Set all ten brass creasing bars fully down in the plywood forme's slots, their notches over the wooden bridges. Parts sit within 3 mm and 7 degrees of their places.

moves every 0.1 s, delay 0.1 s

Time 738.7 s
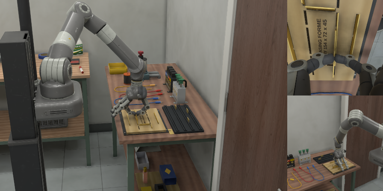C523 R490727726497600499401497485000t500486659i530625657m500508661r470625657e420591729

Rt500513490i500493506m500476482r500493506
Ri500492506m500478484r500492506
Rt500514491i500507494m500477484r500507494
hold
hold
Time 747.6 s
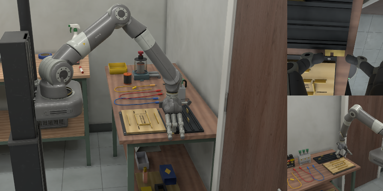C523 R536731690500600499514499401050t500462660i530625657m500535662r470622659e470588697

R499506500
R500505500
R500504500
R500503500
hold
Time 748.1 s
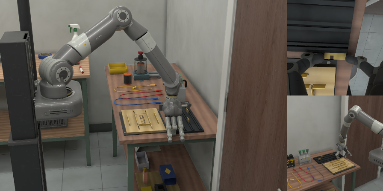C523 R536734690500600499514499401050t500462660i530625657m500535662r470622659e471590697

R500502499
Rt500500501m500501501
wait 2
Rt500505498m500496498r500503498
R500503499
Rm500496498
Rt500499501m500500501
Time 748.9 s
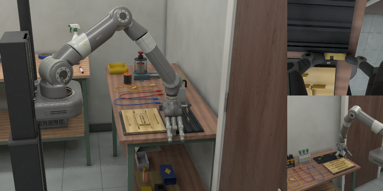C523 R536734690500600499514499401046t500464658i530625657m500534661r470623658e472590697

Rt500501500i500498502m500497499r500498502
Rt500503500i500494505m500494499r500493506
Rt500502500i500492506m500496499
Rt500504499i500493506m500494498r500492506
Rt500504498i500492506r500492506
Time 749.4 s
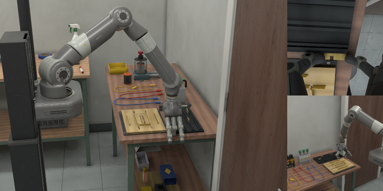C523 R536734690500600499514499401046t500464658i530618662m500534661r470618662e472590697

Rt500505498i500492506m500493497r500492506
R500501500i500492505m500492497r500492505
R500498500i500492505r500492505
R500495500i500492505r500492505
R500493500i500492505r500492505
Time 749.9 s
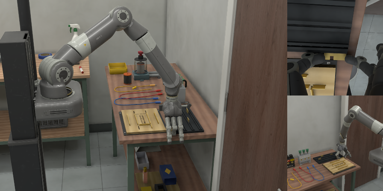C523 R536734690500600499514499401046t500464658i530606671m500534660r470605671e471590697

R499493500i500493504r500492504
R500492500
R500491500
R500494500i500497501r500496501
hold
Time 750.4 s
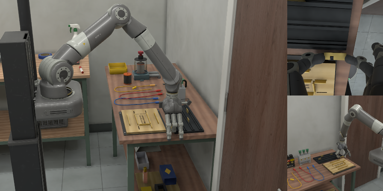C523 R536730690500600499514499401046t500464658i530599675m500534660r470597675e470587697

hold
R500496499i500497501
R499490500
R496486501
R491485503
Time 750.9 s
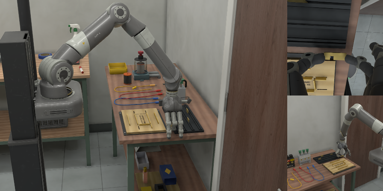C523 R535726690500600499514499401046t500464658i530595676m500534660r470594676e468584696

R479489507499500500500
R467495511498499500500
R463500513498499500500
R465503512498500500500
R475509508498501500500
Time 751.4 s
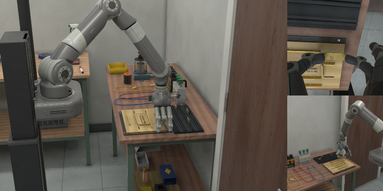C523 R521723695501600497515497401046t500464658i530595676m500534660r470594676e459578700

R486514504
R495514502
R499510500
R500507500
R500505500
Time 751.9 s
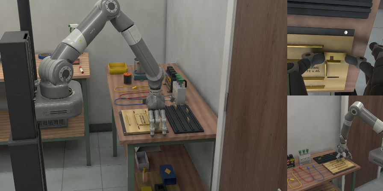C523 R515730697501600495514495401046t500464658i530595676m500534660r470594676e457580703

hold
hold
Rt500504498m500494498
Rt500501499m500498499
Rt500499501m500501500
Rt500498504m500502502
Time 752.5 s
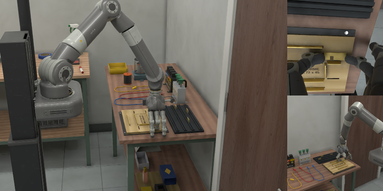C523 R515730697501600495514495401046t500464658i530595676m500534660r470594676e458581703

hold
Rt500498503
Ri500504498m500502502r500504498
hold
Rt500497501m500501501
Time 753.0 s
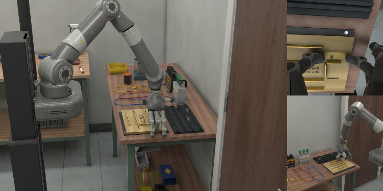C523 R515730697501600496515496401049t500464660i530596675m500537663r470596675e457580703

R500501500
R500499500t500496501
R500496501t500496500
R499492500t500498499
R500490500t500501499i500510495r500510495
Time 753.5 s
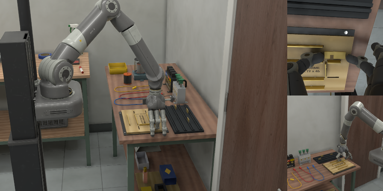C523 R515729697501600495515495401053t500461661i530598674m500537663r470598674e457580703

R500490500t500501500i500515491r500514492
R500494500i500516490r500519488
Rt500500501i500515489
Ri500511492r500509494
Ri500509493r500506496
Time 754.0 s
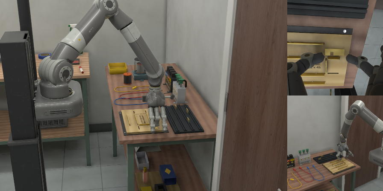C523 R515725697501600495515495401053t500461661i530617663m500537663r470617663e455578702

R500498500t500504497m500495497r500507495
R499493500502500500500t500505497
R498489500505501501500m500495497
R498492499504510501500i500501499m500497499
R499497499501522500500
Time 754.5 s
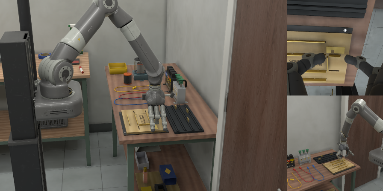C523 R515722697500600500512500401044t500465658i530624657m500532660r470625657e455575700

R499501501500536500500t500501500
R500501501500546500500t500498501m500498499
R501500499500550500500t500501500m500499500
R500500499500551500500
R500500500500550500500
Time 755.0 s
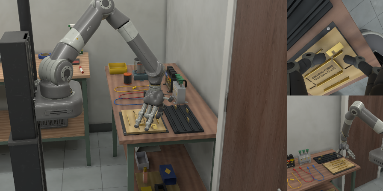C523 R515722697500600500437500422041t500466658i530625657m500530660r470625657e450579707

R500500500500548500500
R500500500500539500500t500501500
R500500500499528500500
R500500500499515500500
hold
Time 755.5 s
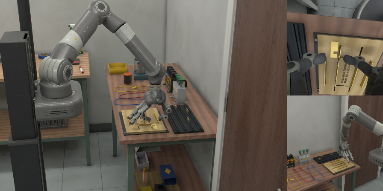C523 R515722697500600500401500484040t500467658i530625657m500530660r470625657e444586717

hold
R499506499500499505500
R498511498499499510500
R499514498498500511500
R499513499499500510500
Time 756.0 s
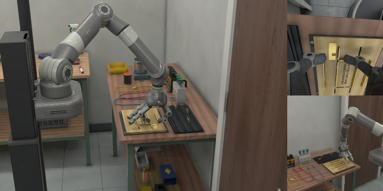C523 R514726697488599498402488485040t500467658i530625657m500530660r470625657e450592718

R499511499499500506500
R499508499500500502500
R497505500501500499500
R495502499500500497500
R494501498500500498500
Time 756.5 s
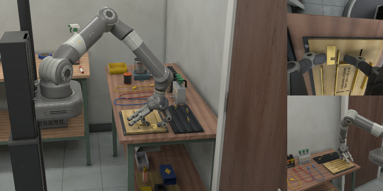C523 R512730697485599498402485485040t500467658i530625657m500530660r470625657e452595718

R495501499
R495501499
R495501499
R496501500
hold
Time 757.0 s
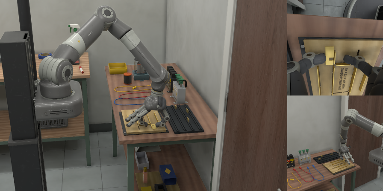C523 R510730696486599498402486485041t500466658i530625657m500530660r470625657e451594718

R498501500
Rt500502500
hold
R499501500t500503500
R500501500
hold
Rt500503500
hold
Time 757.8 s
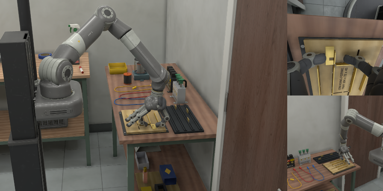C523 R511730696486599498402486485040t500467658i530625657m500530660r470625657e451594718

hold
R498501500
hold
R498499500
R498497500
R498496500500500502500t500503499
R498495500499500505500
R498495500499500508500
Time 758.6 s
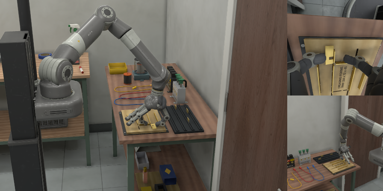C523 R510728696484599498402484486040t500466659i530625657m500530660r470625657e451593718

R498495500498500511500
R498495499498500513500t500504499
R498495499498500513500t500504499
R498496499498500512500
R498497500498500511500
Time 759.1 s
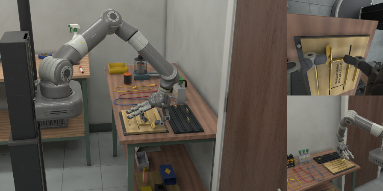C523 R509725696462592494409462486037t500470657i530625657m500530660r470625657e460599715

R499498500499500510500t500500501
R499498499499500509500
R499498499499500509500t500498501
R499498500499500508500
Rt500497501
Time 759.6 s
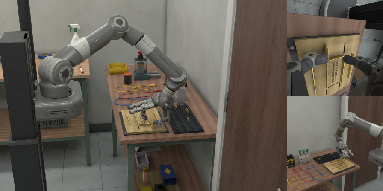C523 R509723696447585492416447487037t500470657i530625657m500530660r470625657e468604711

hold
Rt500497501
Rt500497501
hold
Rt500497501
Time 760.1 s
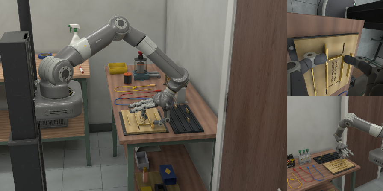C523 R509723696447584492417446487039t500468657i530625657m500530660r470625657e468604711

hold
Rt500497501
hold
hold
hold
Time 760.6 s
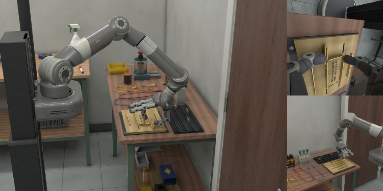C523 R509723696447584493417446487040t500466657i530625657m500530660r470625657e468604711

Rt500499501
hold
R498501499
R497500499
R497500499t500500502
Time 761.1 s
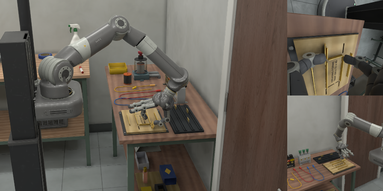C523 R508723696447584493417446487040t500466657i530625657m500530660r470625657e468604711

R497500499
hold
R498501500
R498501500500500501500
Rt500500499
